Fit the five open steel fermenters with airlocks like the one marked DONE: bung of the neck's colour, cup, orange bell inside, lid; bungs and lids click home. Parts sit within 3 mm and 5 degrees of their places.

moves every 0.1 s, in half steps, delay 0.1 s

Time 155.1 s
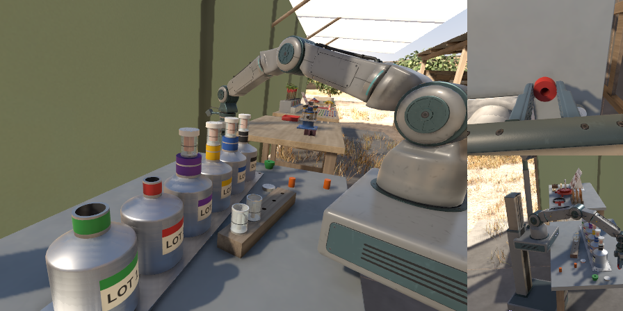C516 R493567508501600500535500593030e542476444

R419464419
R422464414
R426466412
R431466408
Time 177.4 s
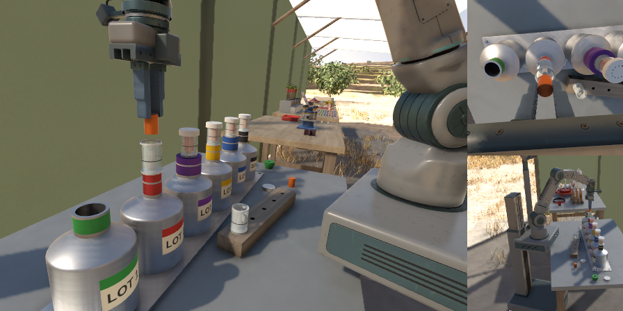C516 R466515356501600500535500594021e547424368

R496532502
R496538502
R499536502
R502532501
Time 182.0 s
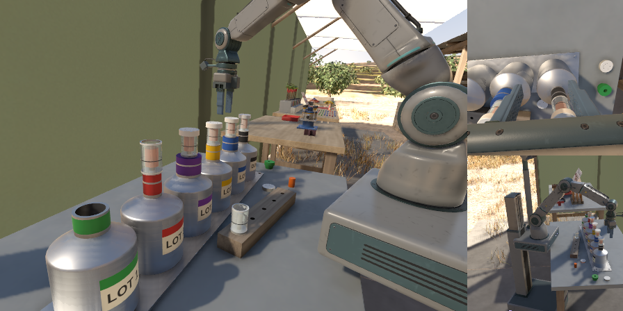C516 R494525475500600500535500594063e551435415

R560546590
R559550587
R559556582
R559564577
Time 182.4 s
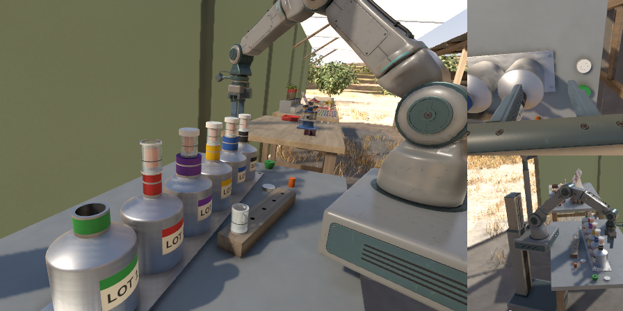C516 R506534493500600500535500594063e553442427

R557572571
R553580565
R547588558
R539598544
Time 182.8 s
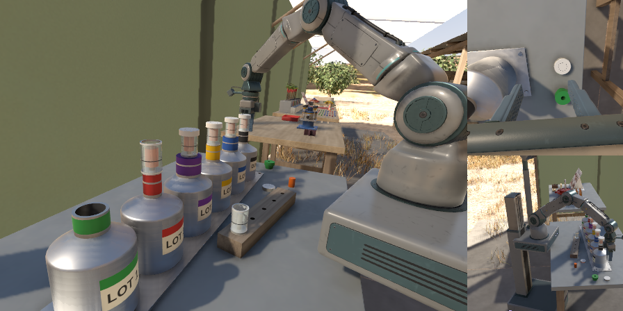C516 R517548508499600500535500593063e556452438

R530600533
R517590520501500498500
R509570512
R503540502
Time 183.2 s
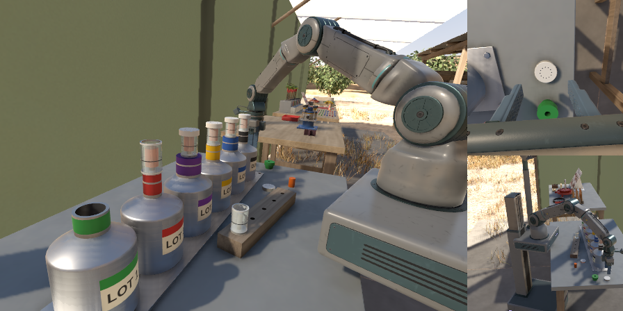C516 R524568515500600500536500593063e556464447

hold
hold
hold
hold
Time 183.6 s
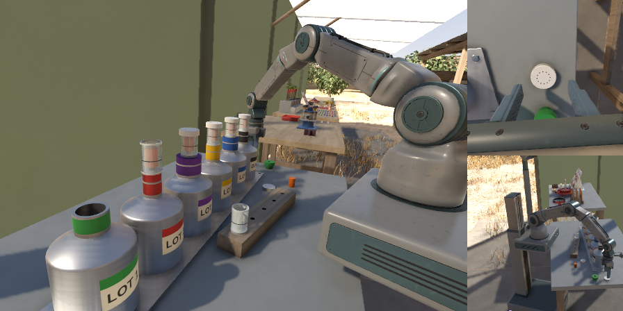C516 R524573515500600500536500593063e556467448

R496522499
R494544498
R494556498
R497544500
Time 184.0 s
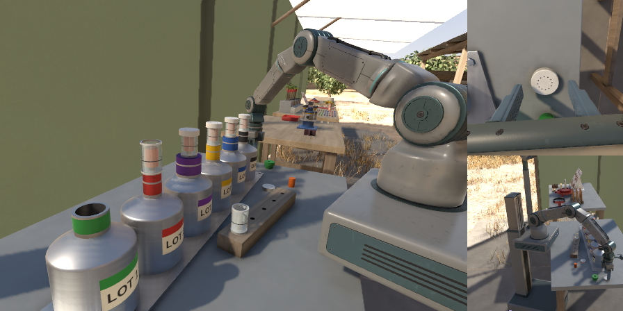C516 R523578515500600500536500593063e555470449

R498526499
hold
hold
R500498500500500500467
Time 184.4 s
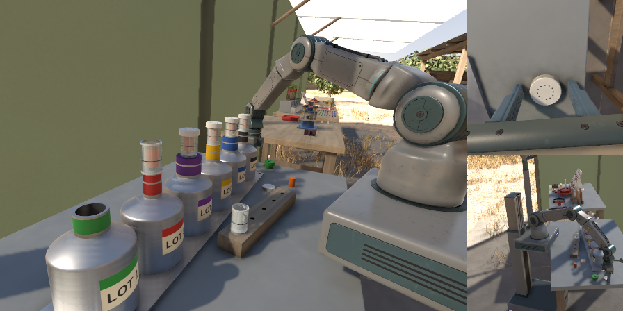C516 R523583515500600500536500593063e554474450

hold
hold
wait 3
R500472500
R498444499
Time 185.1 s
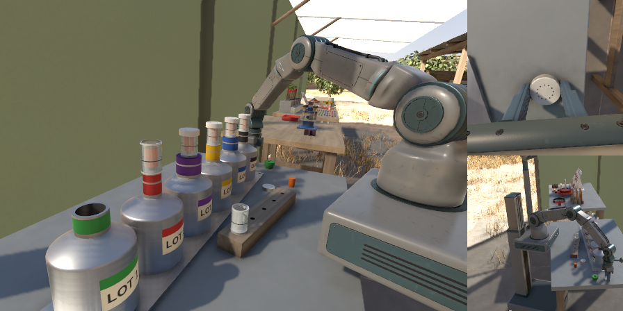C516 R523583515500600500536500593042e554474450

R495412494
R489400484
R480390477
R472392467
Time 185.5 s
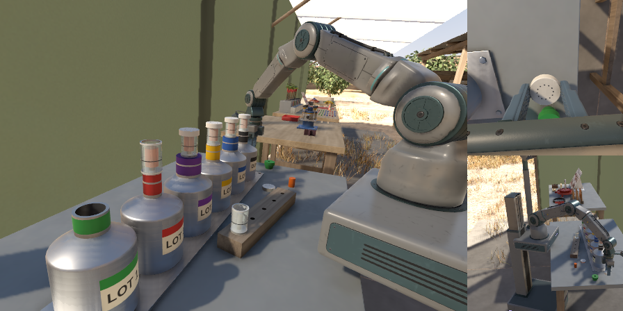C516 R522568514500600501536499593042e555464446

R466398459
R459406452
R453414442
R449420434
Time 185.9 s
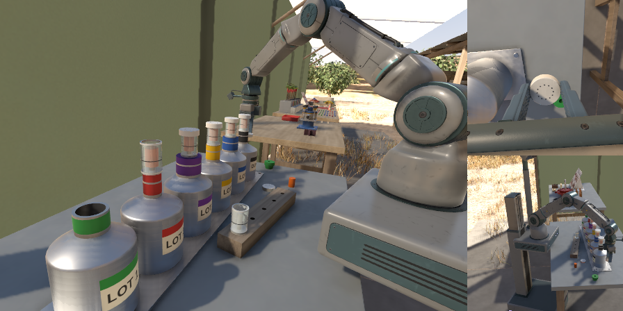C516 R515547506500600501536499593042e555451437

R447428427
R445434423e483458442
R443442419e483462442
R441448415e488466443
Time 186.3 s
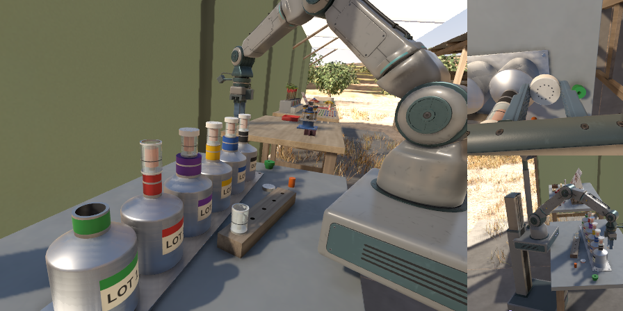C516 R505532492500600501536499593042e553441426

R443454412e491468446
R444458408
R447462405
R448466403
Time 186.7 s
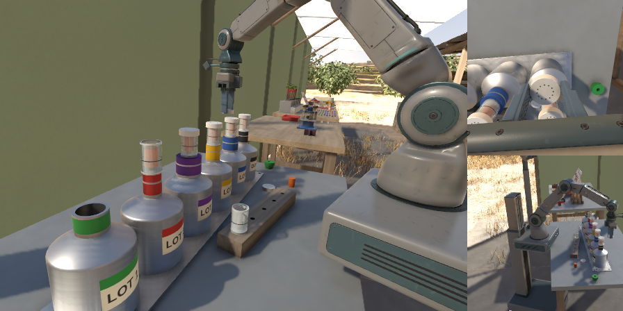C516 R493523475500600501536499593042e550434414

R450470400
R451474398
R455476396499500502500
R458480396
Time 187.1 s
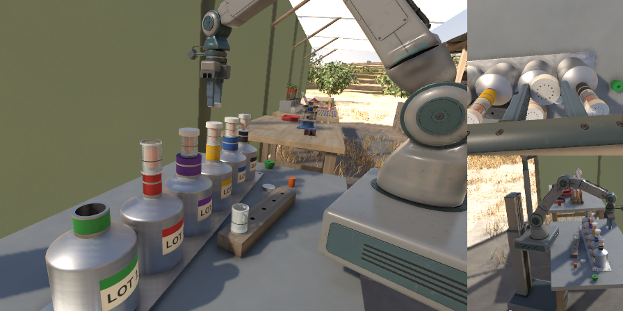C516 R483516454500600501535499594042e549430404

R461482396
R463486392
R466488389
R469492389
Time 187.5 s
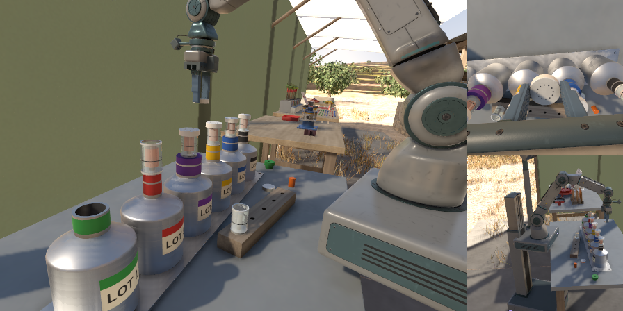C516 R475513433500600500536500593042e549426394

R471494388
R476496389
R480498387
R483500387
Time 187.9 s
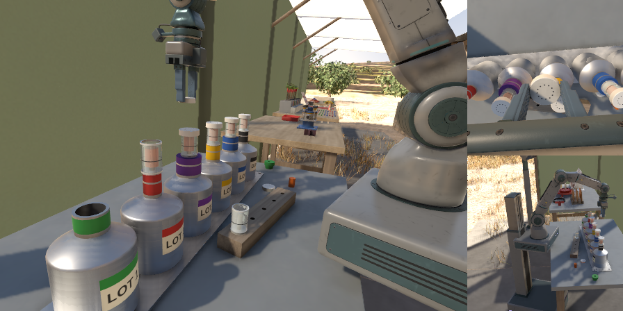C516 R470511411500600500536500593042e549424386

R484502385
R487504385
R491508386
R494510385
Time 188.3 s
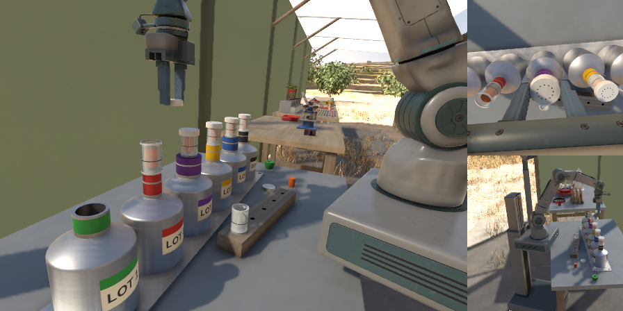C516 R466512388500600500536500593042e549424378

R497514388
R499516392
R502520411
R502522434
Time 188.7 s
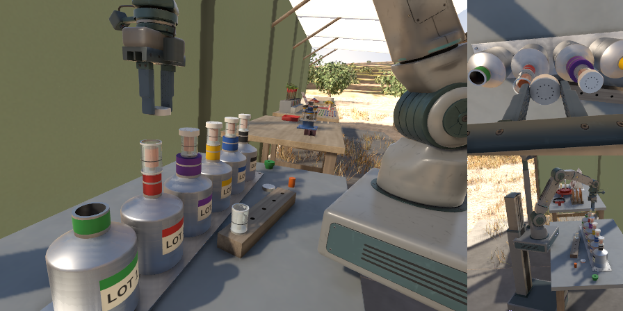C516 R466514365500600500536500593042e547424371

R501516466
R500506487
hold
hold
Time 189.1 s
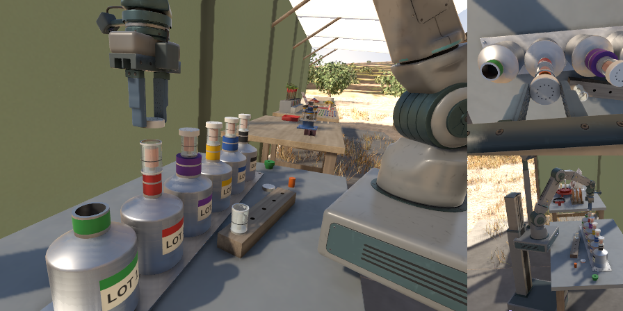C516 R466518356500600500535500594042e546425368

hold
R500512500
R499524502
R499532502
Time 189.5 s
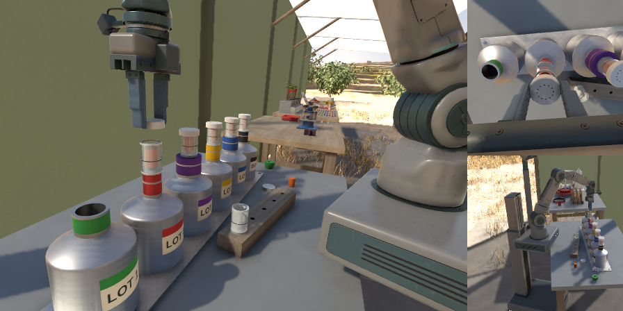C516 R466519356500600500535500593042e546425368

R499530502
R500526500
R500522500
R500516500
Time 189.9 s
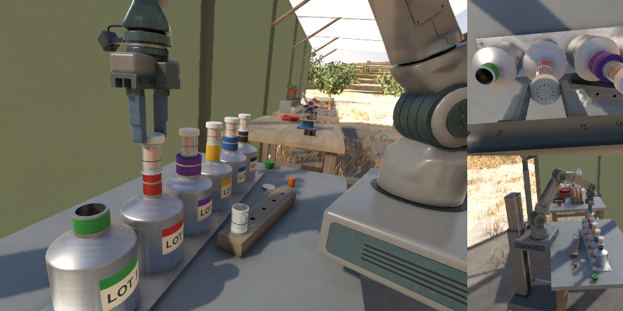C516 R466525356500600500536500593042e543426368

R500514500
R500514500
R500520500
R500526500
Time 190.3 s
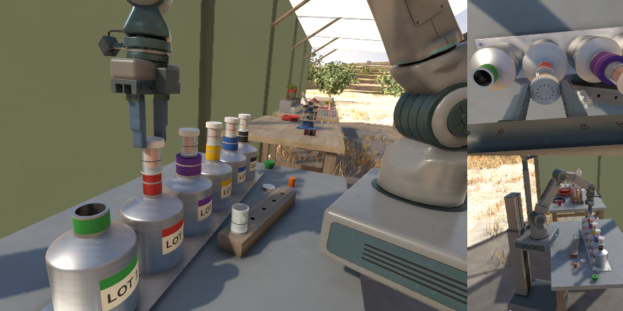C516 R466526356500600500536500593042e542427368

R500532500
hold
hold
R500516500
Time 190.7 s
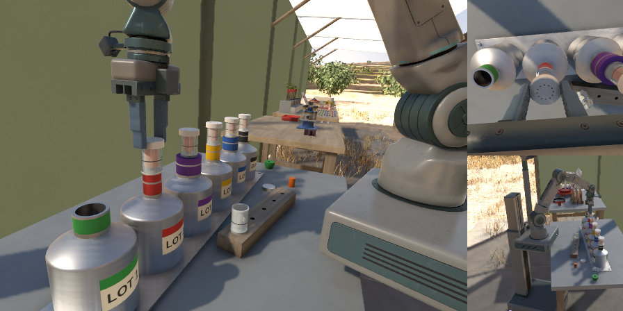C516 R466526356499600500536500593042e542427368

R500506500500500497516
R500502500
R500502500500500500500
hold
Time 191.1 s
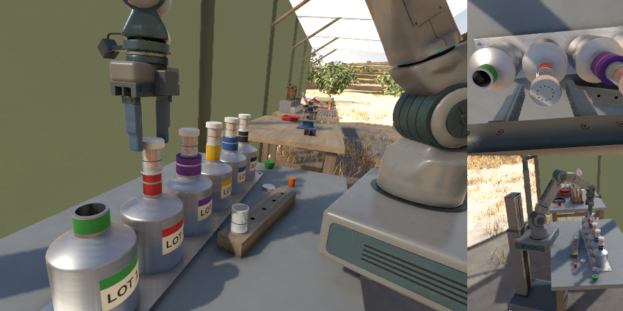C516 R465527356501600500536500593058e542427368

R502494501
R505474504
R514452511
R540450533
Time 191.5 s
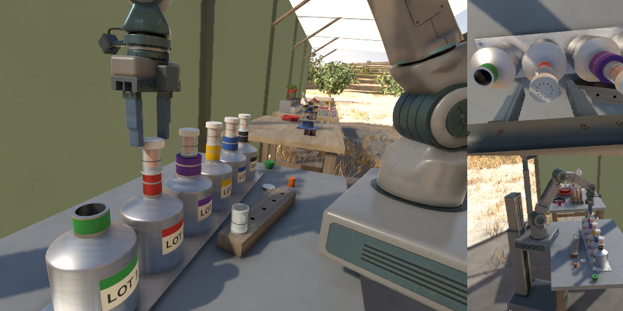C516 R466524356500600500536500593058e543427368

R568468556
R586488572
R587502578
R584512581
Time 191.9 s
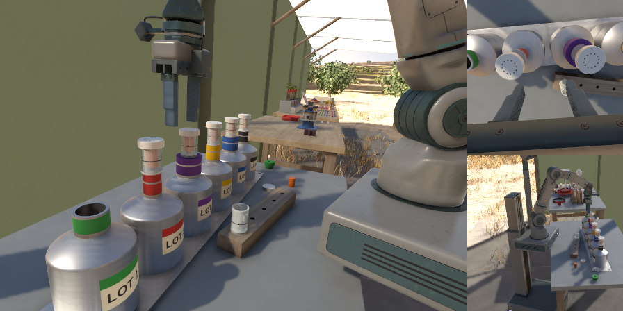C516 R480518368500600500536500593058e556420371

R583518583
R582522584
R578524586
R574526588
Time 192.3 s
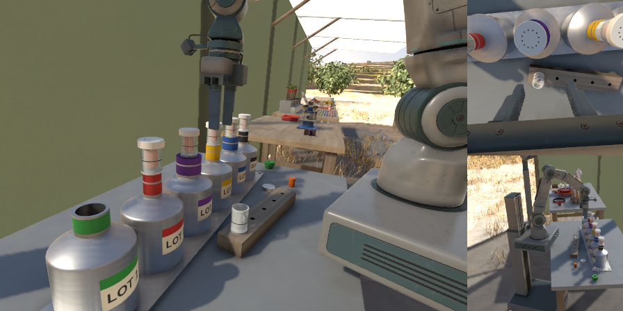C516 R496522384500600500536500593058e568415375

R570526590
R569528592
R565530594
R562532594
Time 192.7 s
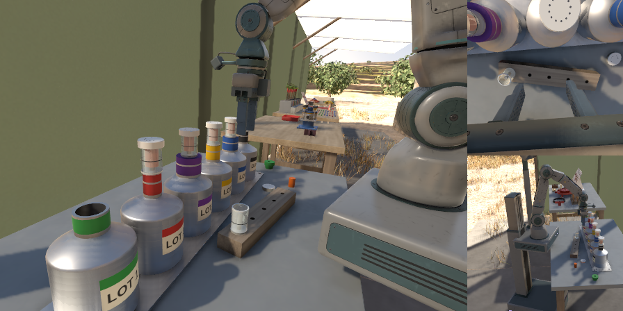C516 R510527402500600500536500593058e574413378

R561534596501500498505
R557534598
R553534600
R549536602
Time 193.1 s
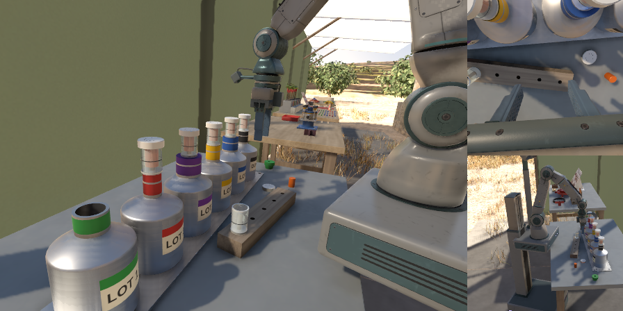C516 R522534422500600500536500593063e574414383

R546536605
R545536604
R542538604
R536538605e471532566
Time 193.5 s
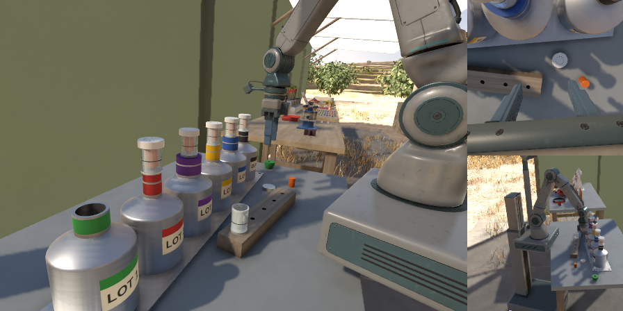C516 R531541442500600500536500593063e569418394

R532538607
R531538606
R528540606
R524540608
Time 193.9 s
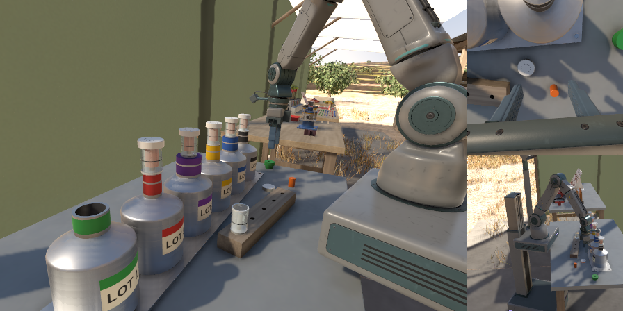C516 R538549464500600500536500593063e564425408

R519540607
R518542606
R517544608
R512544607
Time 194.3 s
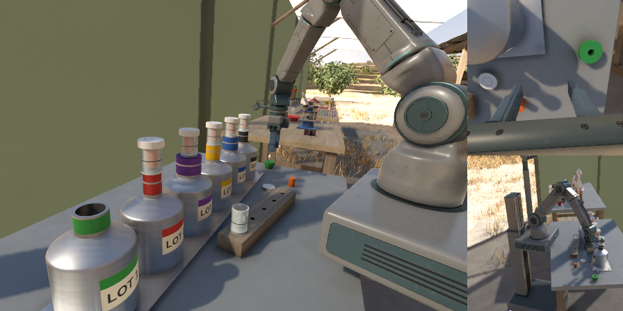C516 R542558485500600500536500593063e562435425

R511544601
R506542582
R504536561
R500522533
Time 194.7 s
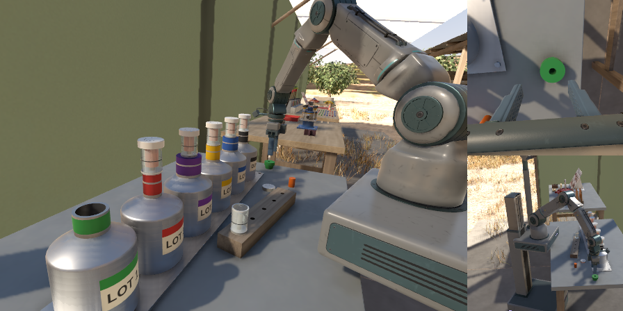C516 R543567504500600500536500593063e562449439

hold
hold
R498498499
hold
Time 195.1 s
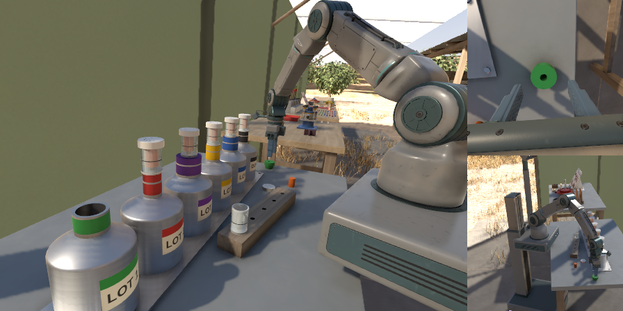C516 R544568507500600500536500593063e562453442

hold
R496522499
R493546500
R493556500
R497546500
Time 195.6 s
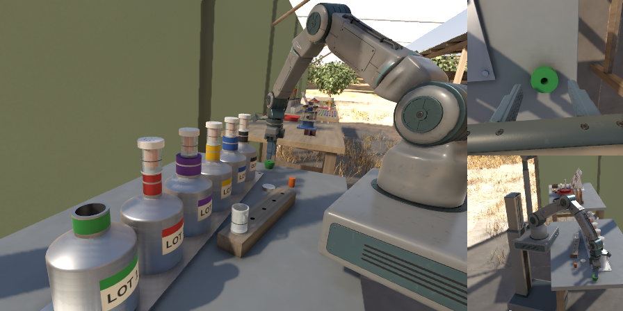C516 R543573507500600500536500593063e561456444

R501526498
hold
hold
R500500500500500500468
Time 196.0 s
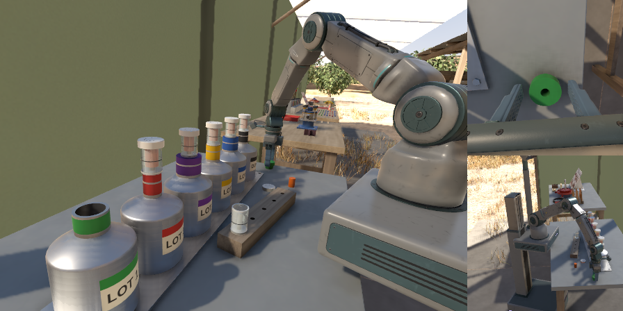C516 R542579507500600500536500593063e560459446

hold
hold
hold
hold
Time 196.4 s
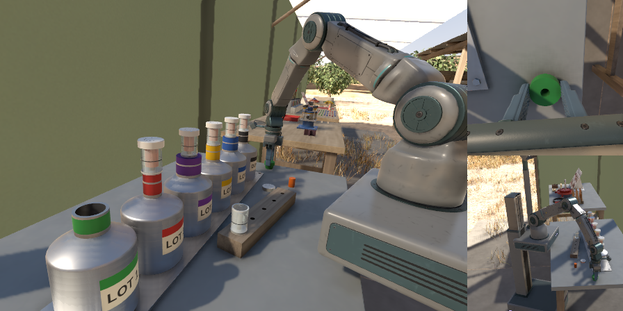C516 R542579507500600500536500593042e560459446

hold
R501478488
R503454472
R503440442
R504446415
R503452397
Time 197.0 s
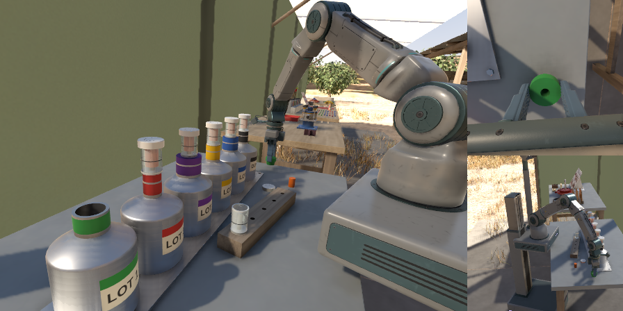C516 R543572501500600501536499593042e561452441

R502456391
R500458390
R496462392e502440424
R493462390e502444421
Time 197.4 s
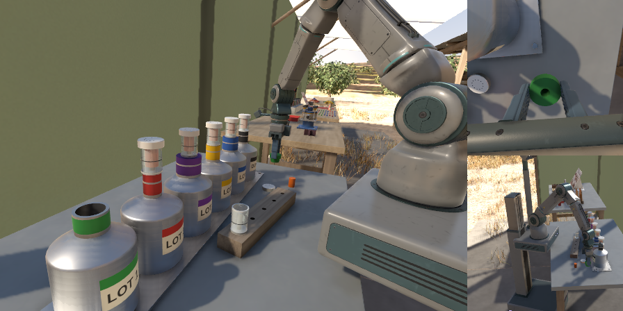C516 R543563480500600501536499593042e562437427

R489464389
R486464389
R485466391
R480466390
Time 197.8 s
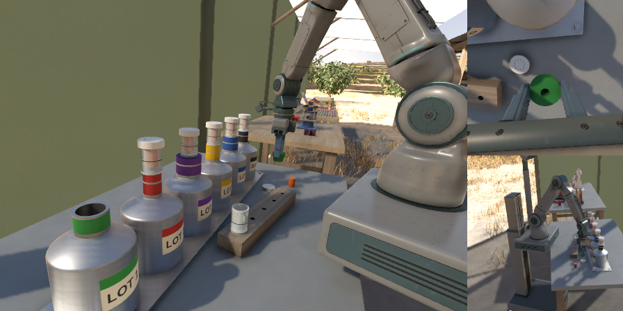C516 R541555458500600501536499593042e564426410

R477468390
R475468391
R471468393
R466468392
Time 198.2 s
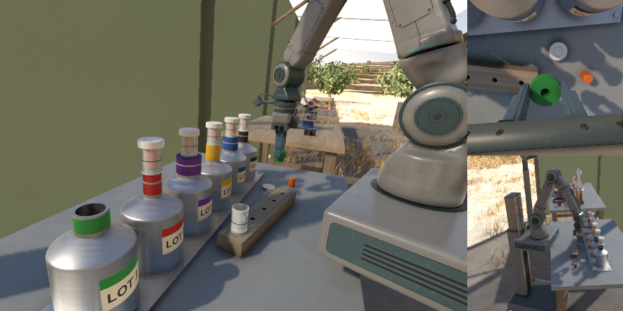C516 R537549436500600501536499593042e568418395

R463470392
R459470394
R457472395
R453472397
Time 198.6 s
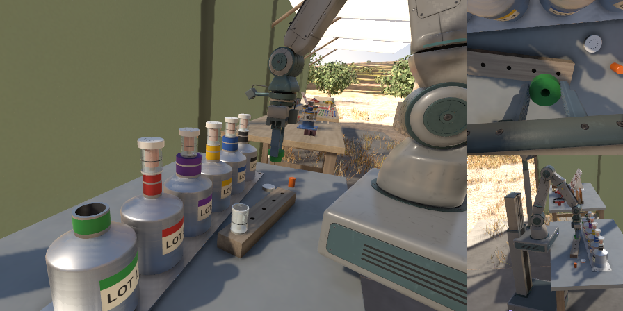C516 R530542414500600501536499593042e574414382

R450472397
R445472401
R442474401
R438476403
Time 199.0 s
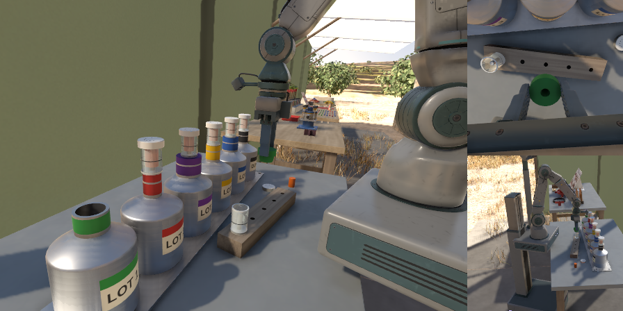C516 R520537394500600501536499593042e576413376

R435476403
R431476408
R430478410
R426480412
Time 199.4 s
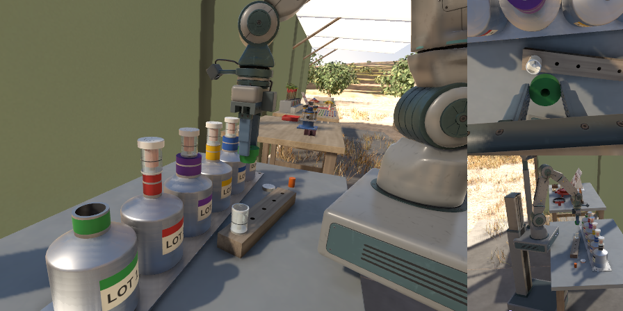C516 R507532375501600501536499593042e572414372

R425482413
R421482415
R419484419499500502500
R416486422
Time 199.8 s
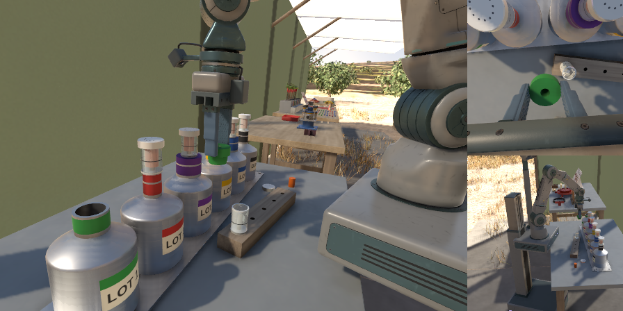C516 R492528357501600501536499593042e562417368

R414490425
R411492425
R410496427
R409502431
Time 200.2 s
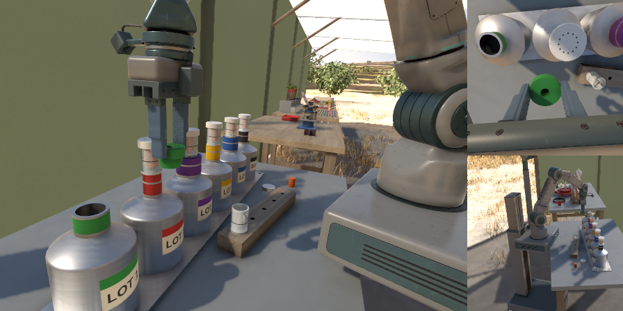C516 R475526341501600500536499593042e548424363

R413512437e430558460
R429524451
R452532467
R478522486
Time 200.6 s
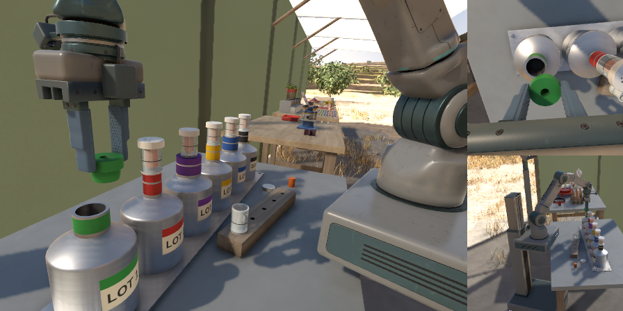C516 R458528328501600500535499594042e534435355

R492510497
R500500500
hold
hold
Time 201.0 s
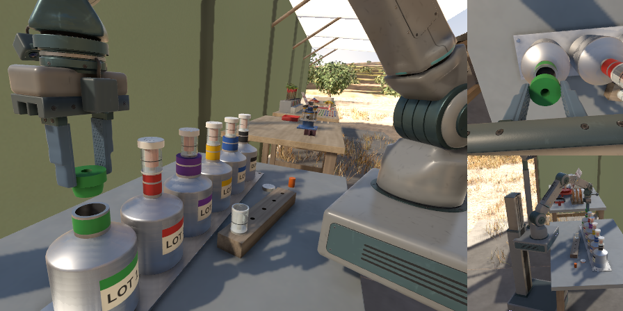C516 R455531327500600500536500593042e531438354

R500520503
R499542504
R498552503
R499542502
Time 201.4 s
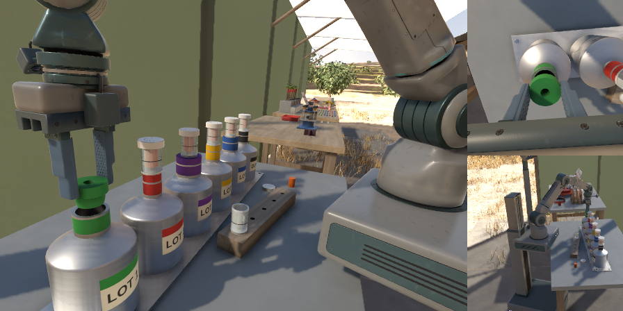C516 R454537327500600500536500593042e530440354

R502534501
R500528500
R500528500
R500538500
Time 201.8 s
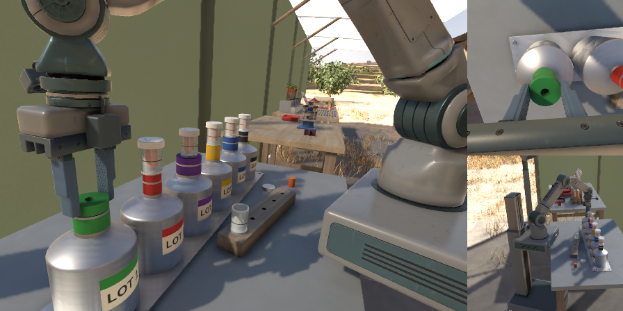C516 R454541327500600500536500593042e527442353

R500540500
hold
hold
R500522500
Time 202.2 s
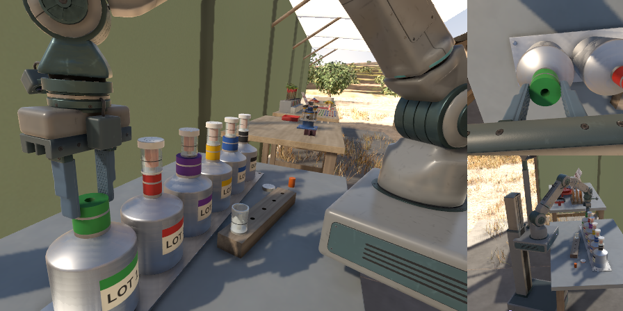C516 R454542327499600500536500593042e527442353

R500508500
R500500500
R500496500
hold
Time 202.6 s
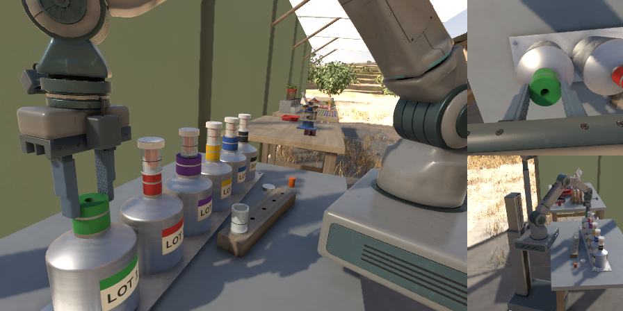C516 R454542327500600500536500593041e528442353

R500494500
hold
hold
R500500500500500500500
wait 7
R500500500500500500517
hold
